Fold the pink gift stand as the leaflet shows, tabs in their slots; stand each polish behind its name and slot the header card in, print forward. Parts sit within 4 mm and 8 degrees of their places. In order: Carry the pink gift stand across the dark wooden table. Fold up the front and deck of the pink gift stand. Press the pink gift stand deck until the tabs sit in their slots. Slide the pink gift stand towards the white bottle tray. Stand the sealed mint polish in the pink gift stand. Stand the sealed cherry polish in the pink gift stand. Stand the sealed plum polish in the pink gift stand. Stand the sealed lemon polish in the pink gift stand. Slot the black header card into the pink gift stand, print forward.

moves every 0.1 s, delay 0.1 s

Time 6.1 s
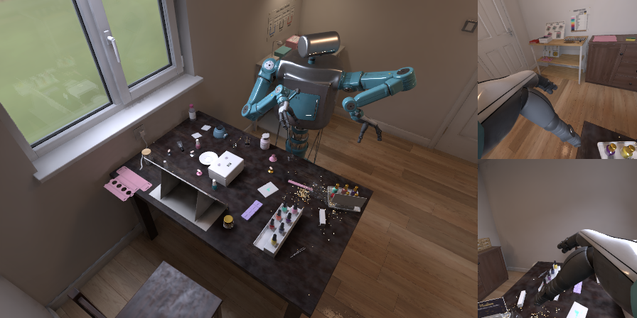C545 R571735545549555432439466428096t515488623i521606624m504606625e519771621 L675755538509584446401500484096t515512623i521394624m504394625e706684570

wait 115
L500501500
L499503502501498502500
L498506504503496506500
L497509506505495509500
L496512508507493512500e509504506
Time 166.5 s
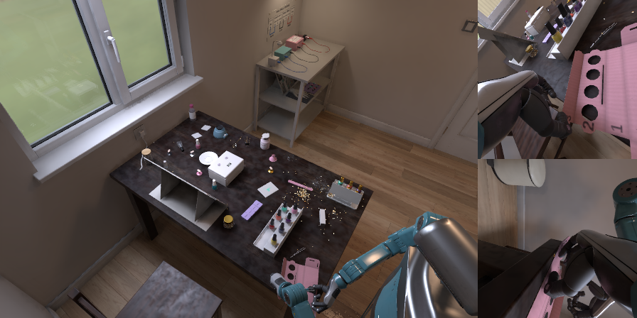C545 R578828361425563520473499404021t515521606i517572607m506543574e682790409 L543818366502600496549495413022t517479606i517427608m506456574e578784280

Ri500502501
Rt503499501i500502502
hold
hold
Rt504499501
Rt504499502
Ri499503503
Rt505499502
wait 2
Ri499504502
Rt506498501 L500502500500499500500
Ri499505502 L502507500
L504510500500499500500
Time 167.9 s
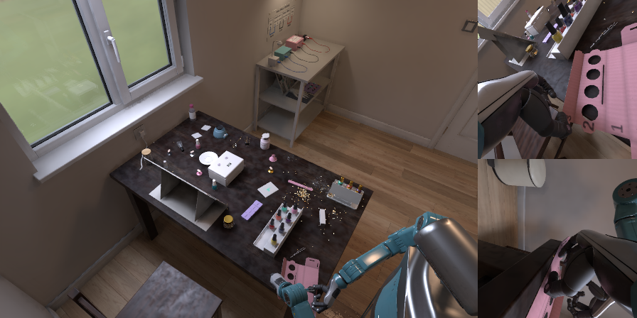C545 R579828361425563520473499404021t515522606i517571607m506543574e682790409 L543819365502600496549495413022t517479606i517427608m506456574e578784280

Ri499505503 L506509499
Rt507498502 L507506498
Ri499506503 L507503498
L507500498
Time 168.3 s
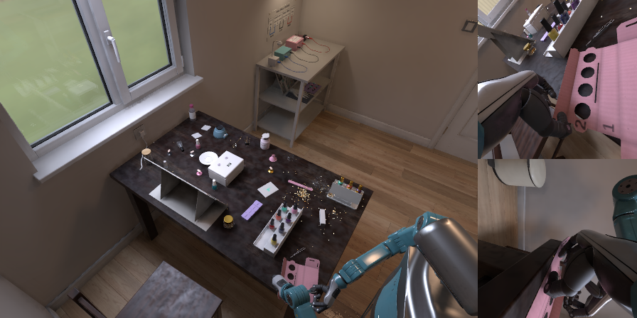C545 R579828361425563520473499404021t515521606i517571607m506543574e682790409 L545822365502600496550495414022t517479606i517427608m506456574e581785279

L508499498
Rt507498502 L509500498i500501500
Rt508498502 L509501498
Ri499506503 L509502498
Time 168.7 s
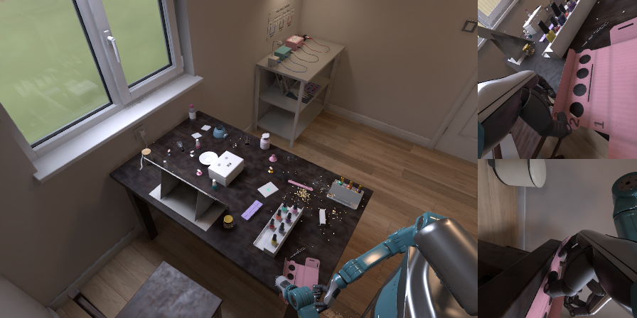C545 R579828361425563520473499404021t516522606i517572607m506543574e682790409 L549822364502600496550496414023t517479606i517426608m506456574e582786278

L508504498
L507504498
Ri499505502 L504503499i500502499
hold
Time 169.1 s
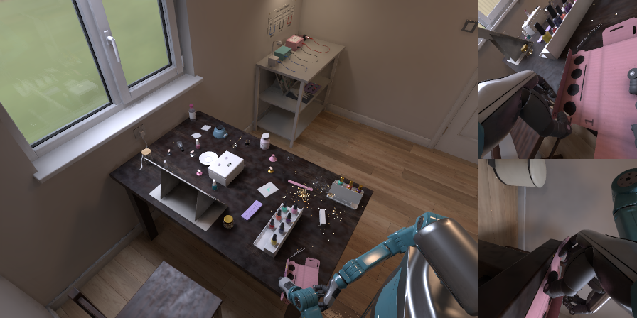C545 R579828361425563520474500404022t516521606i516573608m506543574e682790409 L552822363502600496550496414023t517479606i516426608m506456574e584787276

hold
Rt508498502 Li500502500
Rt509497501 Li500502500
hold
Ri500504501
Ri500503501 Li500502500
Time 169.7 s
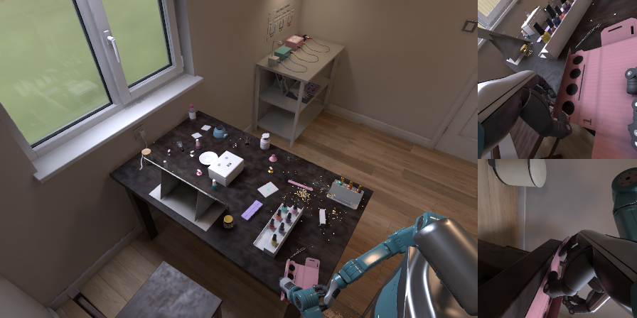C545 R578828361425563520473500404023t516521606i516574608m506543574e681790409 L552823363502600496550495414022t517479606i517427607m506456574e584788276

hold
Rt509498502
Ri500502501
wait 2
Ri500501501
hold
L501501500
Rt509498503 L504503499
Ri500500501 L507505498
